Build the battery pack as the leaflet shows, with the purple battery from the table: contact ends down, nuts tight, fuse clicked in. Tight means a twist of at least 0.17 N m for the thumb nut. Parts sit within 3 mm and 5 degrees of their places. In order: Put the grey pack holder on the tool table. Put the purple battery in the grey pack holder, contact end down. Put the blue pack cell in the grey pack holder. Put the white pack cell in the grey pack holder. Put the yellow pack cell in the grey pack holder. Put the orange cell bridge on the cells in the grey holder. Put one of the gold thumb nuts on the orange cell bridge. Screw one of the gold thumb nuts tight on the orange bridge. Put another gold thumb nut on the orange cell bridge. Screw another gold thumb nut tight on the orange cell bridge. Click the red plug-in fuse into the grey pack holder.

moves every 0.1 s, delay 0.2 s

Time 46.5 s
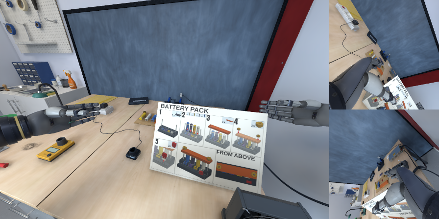C527 R592540338409498541536541584096t515488623i521606624m504606625r487607622l472604602e606602263 L440542330595499531530475408096t515512623i521394624m504394625r487393622l472396602e376603253 E520527

hold
R500498500 L500499500
R500495500e500495500 L500495500e500495500
R500490500e500490500 L500490500e500490500
R500486500e500486499 L500486499e500486499
R500482500e500482500 L500482499e500482500
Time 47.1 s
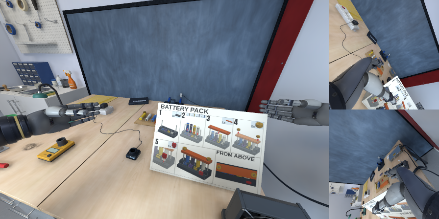C527 R592540338409498541536541584096t515488623i521606624m504606625r487607622l472604602e606601263 L440542330595499531529475408096t515512623i521394624m504394625r487393622l472396602e376602253 E520527

R500477500e500478501 L500477500e499478502
R500473499e501475502 L500473500e498475504
R500476500e501477501 L500476500e499477502
R500480500e500480500 L500480500e500480500
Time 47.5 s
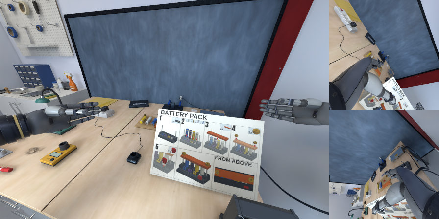C527 R592539338409498541536541584096t515488623i521606624m504606625r487607622l472604602e606600263 L440541330595499531529475408096t515512623i521394624m504394625r487393622l472396602e376601254 E520527

R500481500e500481500 L500481500e500481500
R500481500e500481500 L500481500e500481500
R500482500e500482499 L500481500e501481499
R500480499e500480499 L500480500e501480499
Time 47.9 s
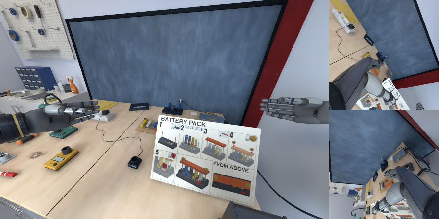C527 R592538338409498541536541584096t515488623i521606624m504606625r487607622l472604602e606600264 L440540330595499531529475408096t515512623i521394624m504394625r487393622l472396602e376601254 E520527

R500478499e500479500 L500478500e500479500
R500478500e500478501 L500478500e500478501
R500480500e500479500 L500479500e500479500
R500479500e500479500 L500479500e500479500
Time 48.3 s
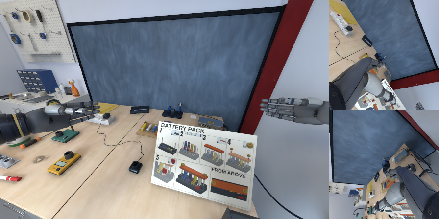C527 R592539338409498541536541584096t515488623i521606624m504606625r487607622l472604602e606600263 L440540330595499531529475408096t515512623i521394624m504394625r487393622l472396602e376601254 E520527

R500480500e500480500 L500480499e500480499
R500481500e500481500 L500481499e500481499
R500480500e500480500 L500480500e500481500
R500479500e500479500 L500479500e500479501
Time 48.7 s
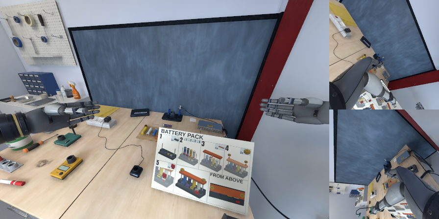C527 R592539338409498541536541584096t515488623i521606624m504606625r487607622l472604602e606600263 L440540330595499531529475408096t515512623i521394624m504394625r487393622l472396602e376601254 E520527

R500479500e500479500 L500479500e500479500
R500480500e500480500 L500480500e500480499
R500481500e500481500 L500481500e501481499
R500481500e500481500 L500481500e501481499
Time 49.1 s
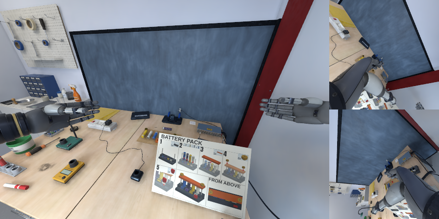C527 R592539338409498541536541584096t515488623i521606624m504606625r487607622l472604602e606600263 L440540330595499531529475408096t515512623i521394624m504394625r487393622l472396602e376601254 E520527

R500480500e500480500 L500480500e500480500
R500479499e500480500 L500479500e500480500
R500480499e500480500 L500480500e501480499
R500483500e499482499 L500483500e502482497
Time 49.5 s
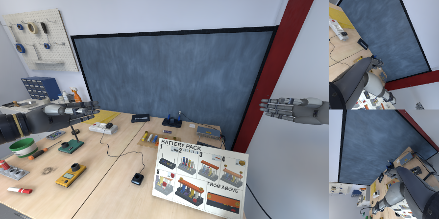C527 R592539338409498541536541584096t515488623i521606624m504606625r487607622l472604602e606600263 L440540330595499531529475408096t515512623i521394624m504394625r487393622l472396602e376601254 E520527

R500488500e499486498 L500488499e502486496
R500492500e499492499 L501492499e501492498
L501497500e500497500
hold
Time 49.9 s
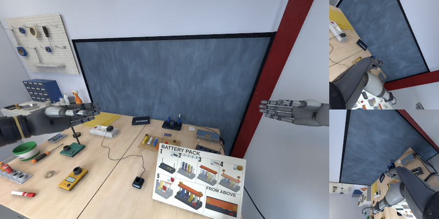C527 R592541338409498541536541584096t515488623i521606624m504606625r487607622l472604602e606602263 L440542330595499531530475408096t515512623i521394624m504394625r487393622l472396602e376603253 E520527

hold
hold
R499499500
R489496502501497496500
R477493505502494491500
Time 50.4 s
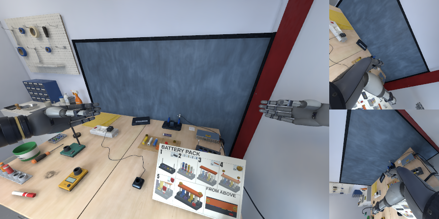C527 R592540338409498541536541584096t515488623i521606624m504606625r487607622l472604602e606602263 L440542330595499531529475408096t515512623i521394624m504394625r487393622l472396602e376603253 E520527

R466490508503492488500
R460489509504491486500
R458488509504490485500
R458488509504491485500
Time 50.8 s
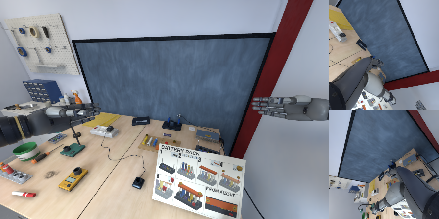C527 R581538341406509532533533588096t515488623i521606624m504606625r487607622l472604602e604596268 L440542330595499531530475408096t515512623i521394624m504394625r487393622l472396602e376603253 E520527

R459488509504492485500
R458488509505492485500
R458487508505492486500
R458487508505492486500e490473515
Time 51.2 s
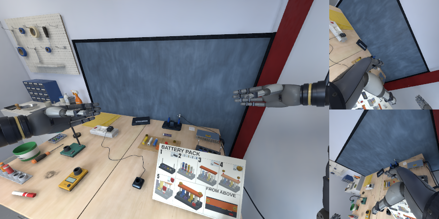C527 R563533344407529520527520594096t515488623i521606624m504606625r487607622l472604602e600586276 L440542330595499531530475408096t515512623i521394624m504394625r487393622l472396602e376602253 E520527

R458488508506493485500e494472511
R459489508507494486500e496470509
R464490506506495488500e498472506
R471492505504496490500e498476504
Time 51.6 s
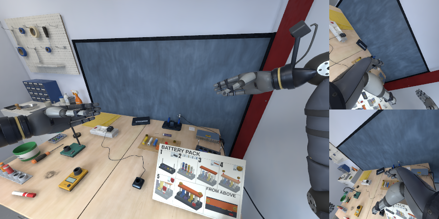C527 R544529348413548513519507598096t515488623i521606624m504606625r487607622l472604602e597574282 L440542330595499531530475408096t515512623i521394624m504394625r487393622l472396602e376603253 E520527

R484495503502498494500e499484502
R495498501
hold
hold
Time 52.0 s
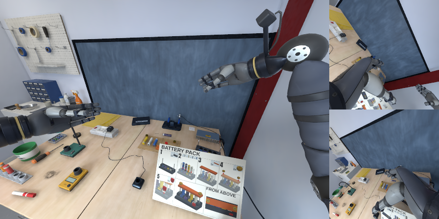C527 R534527349419558512514500599096t515488623i521606624m504606625r487607622l472604602e596567283 L440542330595499531529475408096t515512623i521394624m504394625r487393622l472396602e377603253 E520527

hold
hold
hold
L500500501
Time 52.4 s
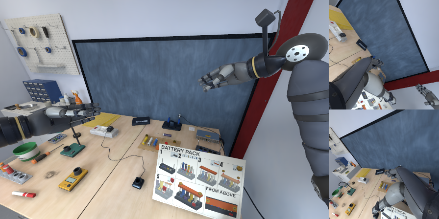C527 R534527349419558512515500599096t515488623i521606624m504606625r487607622l472604602e596567283 L440542330595499531529475408096t515512623i521394624m504394625r487393622l472396602e376603253 E520527

L501500503500501499500
L502500505500501498500e502503507
L502500507499501497500e503505510
L503501509499502497500e503504511
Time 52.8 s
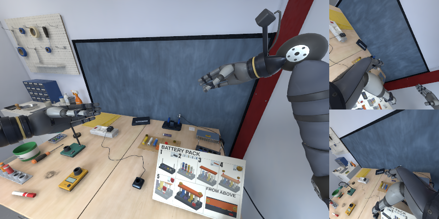C527 R534527349419558512515500599096t515488623i521606624m504606625r487607622l472604602e596567283 L440542331595498530528474408096t515512623i521394624m504394625r487393622l472396602e377603254 E520527

L504501510500503497500e504504512
L506502512500503497500e505505513
L507502513499503497500e505504515
L509502515498503496500e505504517
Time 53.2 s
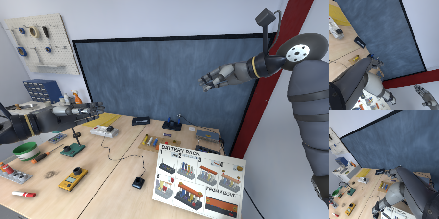C527 R534527349419558512515500599096t515488623i521606624m504606625r487607622l472604602e596567283 L442543335596494526524473407096t515512623i521394624m504394625r487393622l472396602e378605259 E520527

L511503516498503496500e506504519
L513503518499504497500e507504521
L515503518499504497500e508503522
L518503519498504497500e508502523
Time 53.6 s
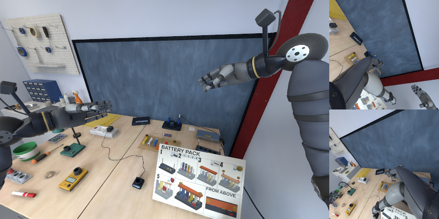C527 R534527349419558512515500599096t515488623i521606624m504606625r487607622l472604602e596567283 L446544342597490522518469406096t515512623i521394624m504394625r487393622l472396602e381607267 E520527

L521504520498505498500e509500524
L523504521499505499500e509499525
L525504520499505500500e510498526
L527504520498505501500e510496527
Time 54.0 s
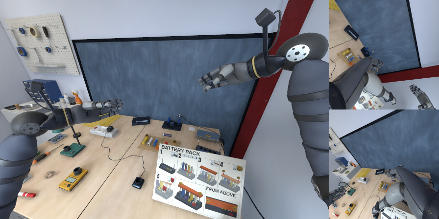C527 R534527349419558512515500599096t515488623i521606624m504606625r487607622l472604602e596567283 L454545350598487515509467406096t515512623i521394624m504394625r487393622l472396602e385607278 E520527

L529505520498504502500e509493526
L531506519499504503500e509491525
L532506518499504504500e509490525
L533506518500504505500
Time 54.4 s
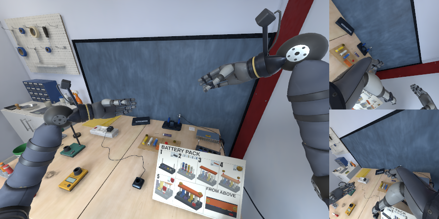C527 R534527349419558512515500599096t515488623i521606624m504606625r487607622l472604602e596567283 L467547359599489508503465406096t515512623i521394624m504394625r487393622l472396602e389604289 E520527

L533508517500503505500
L532509516500503506500e508485522
L531510515501502508500e507481521
L529510514502502509500e507480520
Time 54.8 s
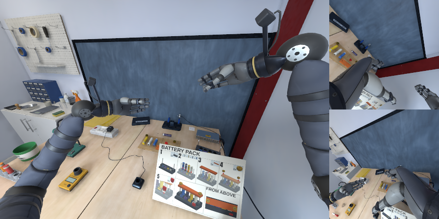C527 R534527349419558512515500599096t515488623i521606624m504606625r487607622l472604602e596567283 L481551366600496502500465406096t515512623i521394624m504394625r487393622l472396602e393599300 E520527

L527511513502501510500e507480518
L526513512503501510500e506480516
L524514510504501511500e506480515
L522515509505501511500e505481513
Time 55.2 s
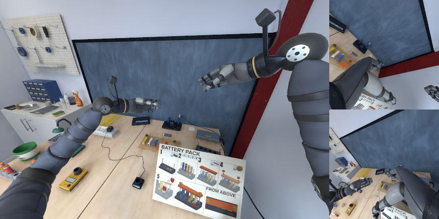C527 R534527349419558512515500599096t515488623i521606624m504606625r487607622l472604602e596567283 L493556372600509499502467406096t515512623i521394624m504394625r487393622l472396602e396591308 E520527

L519514508505501511500e505480512
L517514507505501511500e505480511
L514515507506501512500e504481509
L511515507506500512500e504482508
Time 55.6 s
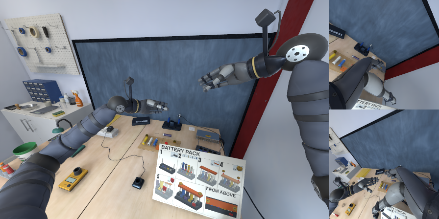C527 R534527349419558512515500599096t515488623i521606624m504606625r487607622l472604602e596567283 L502563376597526498504475403096t515512623i521394624m504394625r487393622l472396602e399582313 E520527

L508514507506500511500e502482506
L505513507506500510500e502483505
L502512508505500510500e503484505
L500511508505500509500e501485503
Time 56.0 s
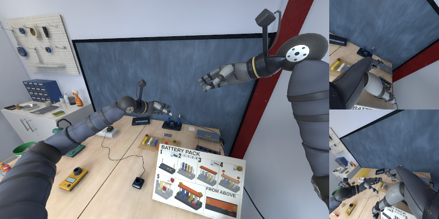C527 R534527349419558512515500599096t515488623i521606624m504606625r487607622l472604602e596567283 L507570379591542500507484401096t515512623i521394624m504394625r487393622l472396602e400574316 E520527

L499510507505500508500e502486503
L498509507504499508500e501488502
L497508507504499507500e500489501
L497507506504499506500e500489501
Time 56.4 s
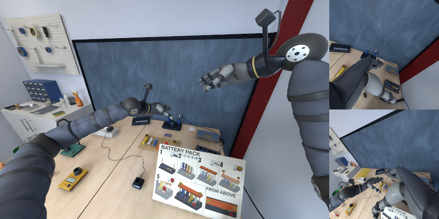C527 R534527349419558512515500599096t515488623i521606624m504606625r487607622l472604602e596567283 L507575383585553503508493401096t515512623i521394624m504394625r487393622l472396602e400568317 E520527

L497506505503499505500e499492500
L497504504502500504500e501493501
L497503503501500503500
L498502502501500502500
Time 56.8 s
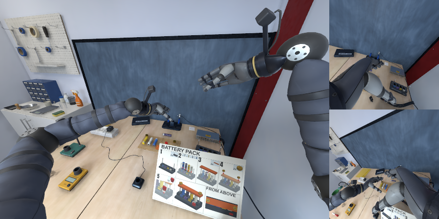C527 R534527349419558512515500599096t515488623i521606624m504606625r487607622l472604602e596567283 L505578386580560507510498401096t515512623i521394624m504394625r487393622l472396602e400564317 E520527

L499501501501500502500
hold
hold
hold
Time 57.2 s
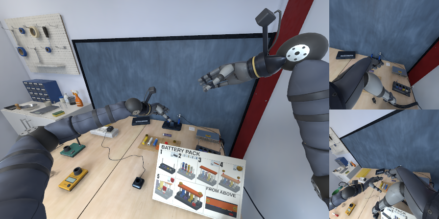C527 R534527349419558512515500599096t515488623i521606624m504606625r487607622l472604602e596567283 L504579387578562508510500400096t515512623i521394624m504394625r487393622l472396602e401564318 E520527

B500500504
B500500513
B500500527
R497500500 L497500501 B500500541
B500500553
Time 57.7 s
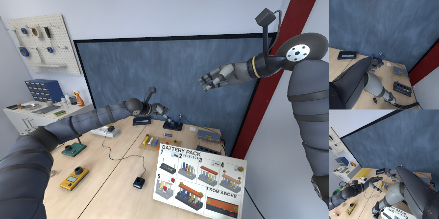C527 R534527349419557512515500599096t515488623i521606624m504606625r487607622l472604602e595567284 L504579387578562508510500400096t515512623i521394624m504394625r487393622l472396602e399564316 E520527

L497500500500499499500 B500500562
R498499500 L498499499 B500500568
L499499499500500500500 B500500573
B500500575
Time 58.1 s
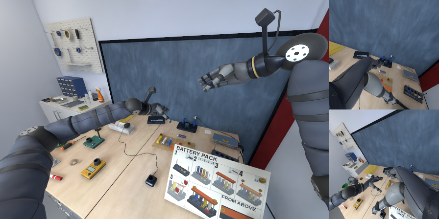C527 R534527349419558512515500599096t515488623i521606624m504606625r487607622l472604602e594567285 L504580387578562508511500401096t515512623i521394624m504394625r487393622l472396602e398564315 E520527

B500500575
R499500500 B500500572
B500500567
R501500499 B500500558
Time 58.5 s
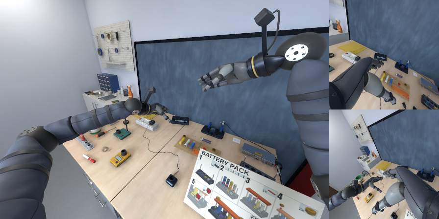C527 R534527350419558512515500599096t515488623i521606624m504606625r487607622l472604602e594567286 L504579387578562508511500401096t515512623i521394624m504394625r487393622l472396602e398564315 E520527

B500500548
L502500499 B500500537
R503500499 B500500524
L503500500 B500500510
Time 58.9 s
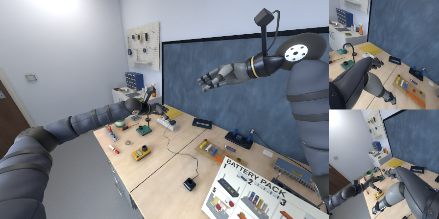C527 R534527350419558512515500599096t515488623i521606624m504606625r487607622l472604602e595567284 L504579387578562508510500401096t515512623i521394624m504394625r487393622l472396602e399564316 E520527

R503500499 B506500502
B518500499
L502501502 B532500499
B544500500
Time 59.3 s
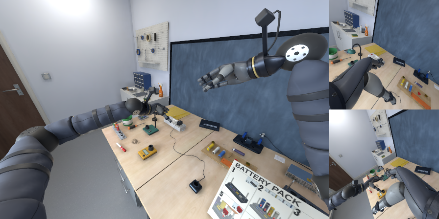C527 R534526349419558512515500599096t515488623i521606624m504606625r487607622l472604602e597567285 L504579387578562508510500401096t515512623i521394624m504394625r487393622l472396602e402564320 E520527

B553500500
B558500500
B560500500
B558500500
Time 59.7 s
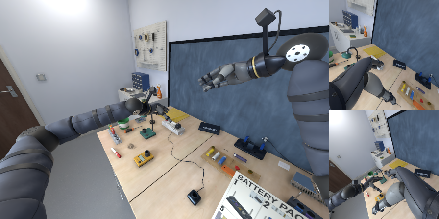C527 R534527349419558512515500599096t515488623i521606624m504606625r487607622l472604602e597567286 L504579387578562508511500401096t515512623i521394624m504394625r487393622l472396602e402564321 E520527

B553500500
B545500500
R499498498501500500500 B534500500
B521500500
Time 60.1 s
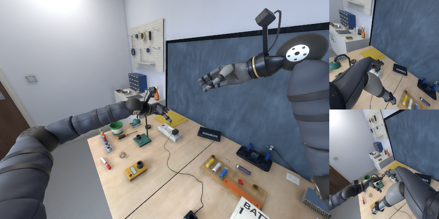C527 R534527349419558512515501599096t515488623i521606624m504606625r487607622l472604602e596567284 L504580387578562508510500401096t515512623i521394624m504394625r487393622l472396602e401564319 E520527

hold
B501500495
B499500487
R500500499 B499500478
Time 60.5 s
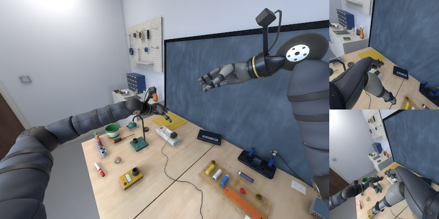C527 R534527349419557512514500599096t515488623i521606624m504606625r487607622l472604602e596567282 L504580387578562508510500401096t515512623i521394624m504394625r487393622l472396602e401564317 E520527

R503502502 B500500470
L503501501 B500500462
R502500499 B500500455
B500500449
